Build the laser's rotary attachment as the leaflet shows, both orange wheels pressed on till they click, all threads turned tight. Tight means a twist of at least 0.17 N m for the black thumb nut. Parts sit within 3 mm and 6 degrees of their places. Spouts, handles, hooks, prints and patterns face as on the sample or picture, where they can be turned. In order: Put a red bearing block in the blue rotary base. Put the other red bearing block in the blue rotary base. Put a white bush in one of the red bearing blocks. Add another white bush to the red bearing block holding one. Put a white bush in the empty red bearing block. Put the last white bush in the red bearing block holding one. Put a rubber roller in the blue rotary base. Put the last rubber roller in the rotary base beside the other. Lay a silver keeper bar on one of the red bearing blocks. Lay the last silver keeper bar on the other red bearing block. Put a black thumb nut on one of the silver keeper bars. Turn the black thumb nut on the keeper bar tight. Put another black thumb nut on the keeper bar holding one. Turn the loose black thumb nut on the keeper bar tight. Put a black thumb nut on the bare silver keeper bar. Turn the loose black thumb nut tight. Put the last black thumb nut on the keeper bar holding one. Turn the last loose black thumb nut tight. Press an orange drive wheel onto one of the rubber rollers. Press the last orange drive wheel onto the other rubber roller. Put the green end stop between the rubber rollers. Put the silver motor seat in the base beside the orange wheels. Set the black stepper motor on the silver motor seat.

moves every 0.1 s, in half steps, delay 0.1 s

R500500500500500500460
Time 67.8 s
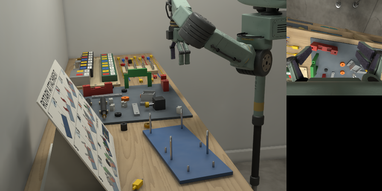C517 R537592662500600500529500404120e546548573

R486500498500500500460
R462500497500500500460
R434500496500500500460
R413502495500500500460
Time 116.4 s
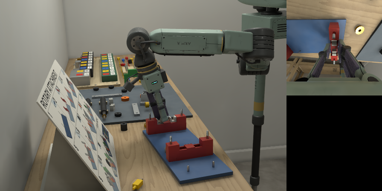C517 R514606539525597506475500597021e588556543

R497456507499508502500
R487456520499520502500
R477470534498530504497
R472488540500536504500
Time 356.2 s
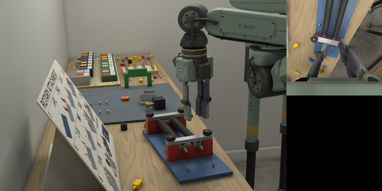C517 R534591495500600500587500549035e620547474

hold
R500500500
hold
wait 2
R490502525499500499511
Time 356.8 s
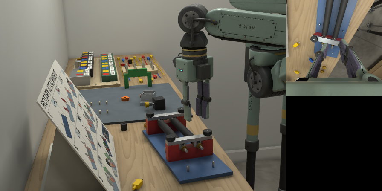C517 R534591495500600500587500549035e620547474

R479504551e458498492
R468506578496502498500e433500488
R462506594496502498500e410504487
R458506606494500497500e394496496
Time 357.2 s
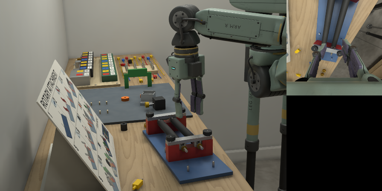C517 R528592509502600497588500548046e607546472

R458508606494500497500e387498503
R457508604496502498500e383498512
R457508604496502498500e377504520
R458506606496500498500e377502531
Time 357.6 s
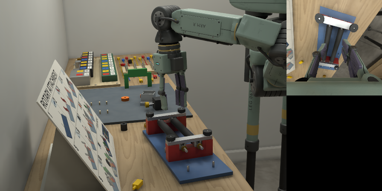C517 R519593531504600493588500548046e583545475

R457508607497500497500e373508542
R455506606497502497500e379506551
R457508604496502498500e391496564
R457508607496502498500e393500573
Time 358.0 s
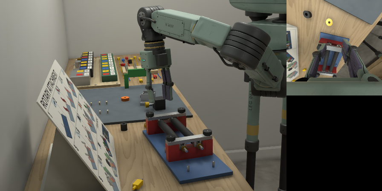C517 R510595553506599490588500547046e557545486

R458508606496500498500e394514577
R457508604496500498500
R457508604496502498500
R458506606497502500500
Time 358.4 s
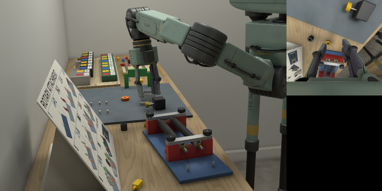C517 R502596576508599485589499547046e537546504

R455506606497502500500
R454508604496500498500
R454508607496502498500
R455508606496502498500
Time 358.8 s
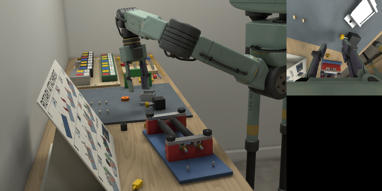C517 R493598598510598482589499546046e525546528

R457510604497502500500
R456514603496500501500
R457520596496502501500
R465524580497502500500e493518599
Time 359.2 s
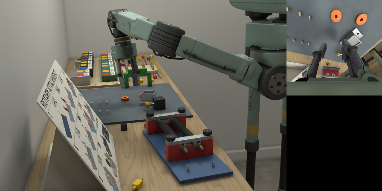C517 R484600619511597478589500545046e518551553

R472528564
R480534540500500500500
R486538523
R491526511
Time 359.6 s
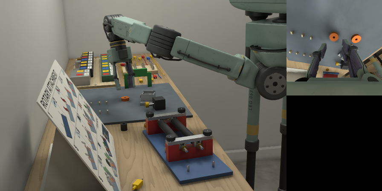C517 R480607630512597477589499545046e518555566

hold
R499500499
R499500499
R499504499
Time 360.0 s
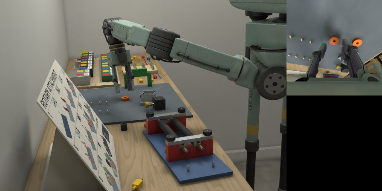C517 R480608630512597477589500545046e517556566

R500516500
R500530500
R499534499
R499532499
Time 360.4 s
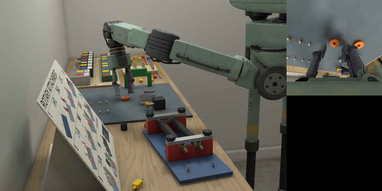C517 R479613630512597477589500545046e517558565

R500518500
hold
R500500500
R500500500499500501474
hold
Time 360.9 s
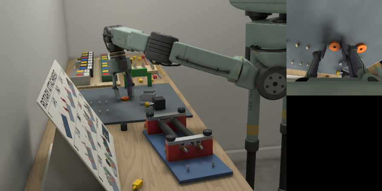C517 R479616630512597477589500545046e516559565

hold
hold
hold
hold
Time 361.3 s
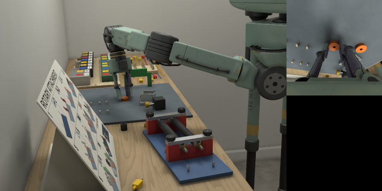C517 R479616630511597477589500545030e516559565

hold
hold
R500474497
R503448492
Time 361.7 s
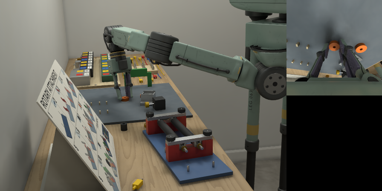C517 R479616630511597477589500545029e516558565

R513428469504502502500
R524428443508502503500
R529440419513502505500
R534456404514502503500
